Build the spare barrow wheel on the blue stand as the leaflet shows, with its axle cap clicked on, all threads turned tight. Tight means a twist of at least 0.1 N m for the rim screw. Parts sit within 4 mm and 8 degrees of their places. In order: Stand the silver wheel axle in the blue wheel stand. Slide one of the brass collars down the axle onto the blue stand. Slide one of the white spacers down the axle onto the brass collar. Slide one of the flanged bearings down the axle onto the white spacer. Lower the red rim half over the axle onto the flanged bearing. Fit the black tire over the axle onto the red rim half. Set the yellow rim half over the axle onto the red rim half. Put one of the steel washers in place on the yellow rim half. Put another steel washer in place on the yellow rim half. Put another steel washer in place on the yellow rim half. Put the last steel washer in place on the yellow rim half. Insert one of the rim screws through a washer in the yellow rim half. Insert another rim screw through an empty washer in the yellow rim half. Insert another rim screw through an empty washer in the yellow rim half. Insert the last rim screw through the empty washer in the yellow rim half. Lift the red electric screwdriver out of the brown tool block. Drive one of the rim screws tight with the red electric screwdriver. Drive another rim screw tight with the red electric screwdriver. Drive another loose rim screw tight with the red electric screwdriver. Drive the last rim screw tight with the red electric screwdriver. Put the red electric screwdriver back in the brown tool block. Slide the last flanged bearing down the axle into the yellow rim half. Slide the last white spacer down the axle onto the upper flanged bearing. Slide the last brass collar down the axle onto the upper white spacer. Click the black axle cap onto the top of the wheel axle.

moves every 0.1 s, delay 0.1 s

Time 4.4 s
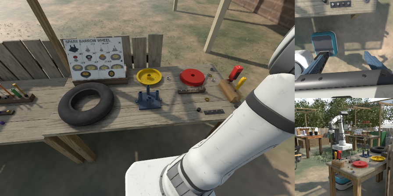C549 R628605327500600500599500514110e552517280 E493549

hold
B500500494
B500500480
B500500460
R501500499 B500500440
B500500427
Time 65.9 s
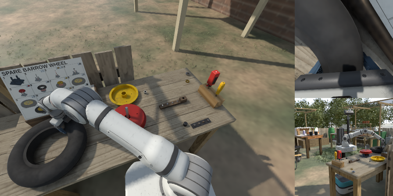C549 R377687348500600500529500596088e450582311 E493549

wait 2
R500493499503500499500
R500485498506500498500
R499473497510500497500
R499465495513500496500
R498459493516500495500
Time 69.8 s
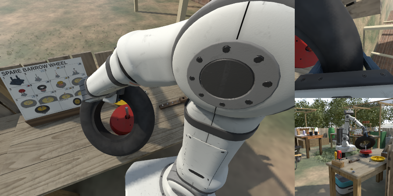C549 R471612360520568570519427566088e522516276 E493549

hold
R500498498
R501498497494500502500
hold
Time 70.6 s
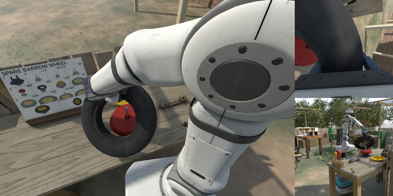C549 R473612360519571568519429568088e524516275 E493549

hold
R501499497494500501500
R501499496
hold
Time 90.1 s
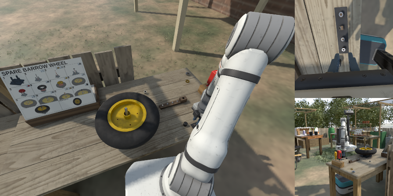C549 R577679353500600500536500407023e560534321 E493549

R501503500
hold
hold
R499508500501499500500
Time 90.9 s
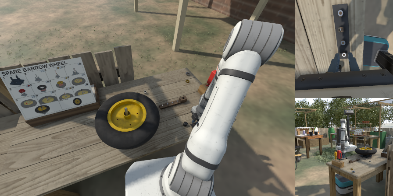C549 R577687354500600500536500407023e563539327 E493549

hold
hold
R500499500500500500486
hold
hold
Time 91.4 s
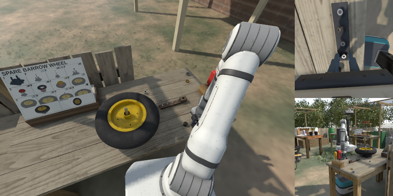C549 R577689354500600500536500407023e564541328 E493549

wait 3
R500500500500500500497
hold
hold
R500495500
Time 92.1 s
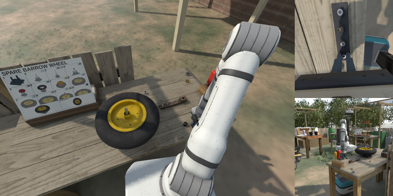C549 R577689354500600500536500407011e564541328 E493549

R499489500
R496478500
R492468499500498500500
R481458499500496500500
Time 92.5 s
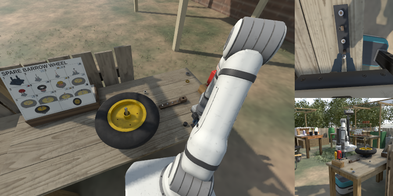C549 R576682354500600500536500407011e562537324 E493549

R470454499500495500500
R460457498500493500500
R453462498500491500500
R448468498499490500500
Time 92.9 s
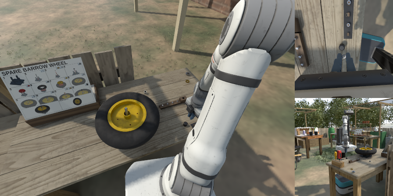C549 R562663353501600501545500411011e548525309 E493549

R445472498499490501500
R444476498500489501500
R443478498500489501500
R441480498500489501500
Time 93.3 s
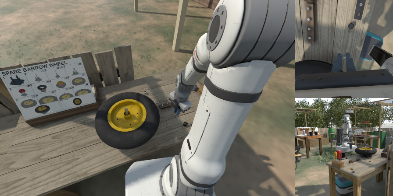C549 R538651352501600501558500419011e536519295 E493549

R440482499500489501500
R440484499500489501500
R440485499500489501500
R440485499500488501500
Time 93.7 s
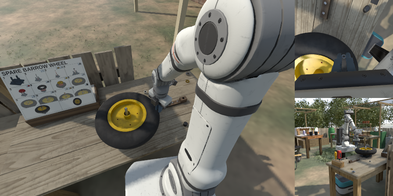C549 R512643351501600501571500429011e530517288 E493549

R439485499499488501500
R439487499499489501500
R438489499500489501500
R438494499500488501500
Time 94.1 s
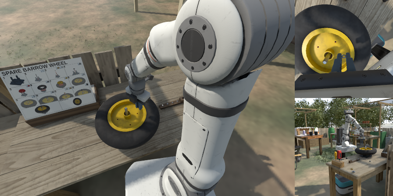C549 R486637350500600500582500443011e524518287 E493549

R439502499500488500500
R445518500500490500500
R455533500500492501500
R473543501500495501500
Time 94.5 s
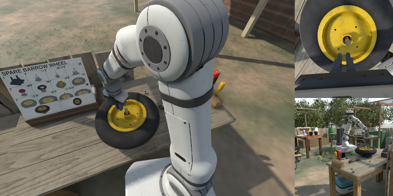C549 R462641349501600501590499456011e512521294 E493549

R489545501500498501500
R497537500
R500524500
R500511500
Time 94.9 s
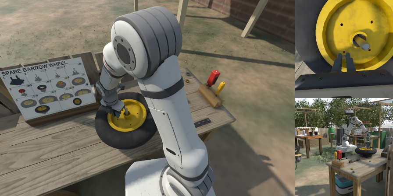C549 R457657348500600501591500459011e500528303 E493549

hold
hold
hold
R500503500
R500506499
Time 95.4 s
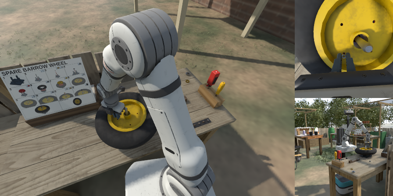C549 R457659349500600501591500459011e499529305 E493549

R500509499
R500510499
R500509499
R501507500
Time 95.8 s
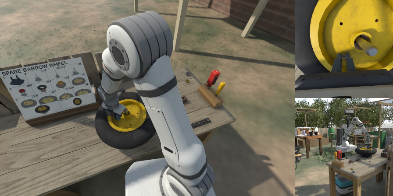C549 R457663348500600501591500459011e497530306 E493549

hold
R500500500
hold
hold
R500500500
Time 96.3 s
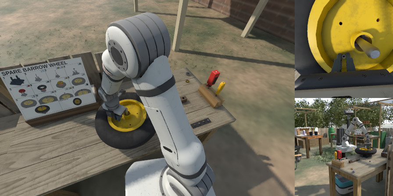C549 R457664348500600501591500459011e497531307 E493549

hold
R500500500500500500509
hold
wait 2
R500499500
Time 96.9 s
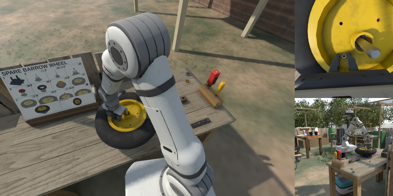C549 R457664348500600501591500459020e497531307 E493549

R500493500
R500484500500500500504
R501471499
R502461500
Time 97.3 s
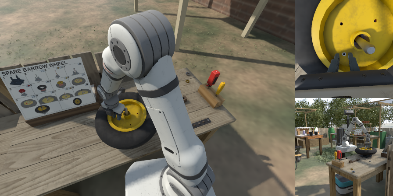C549 R457659348500600501591500459024e498529305 E493549

R509452500500501500500
R519449501500503500500
R537461502500507500500
R553479503499510500500
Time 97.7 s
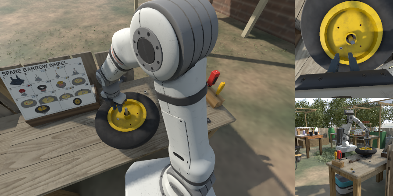C549 R463639349499600501590501456024e510522295 E493549

R561495503499511500500
R563503503500511499500
R563509503500511499500
R562512503500511499500
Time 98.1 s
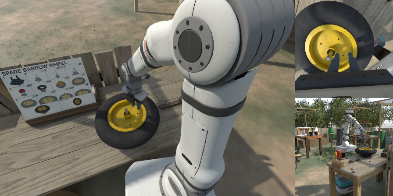C549 R489637350499600500582501442024e523518288 E493549

R562515504500511499500
R562516504500511499500
R562518503500511500500
R562519503500510500500
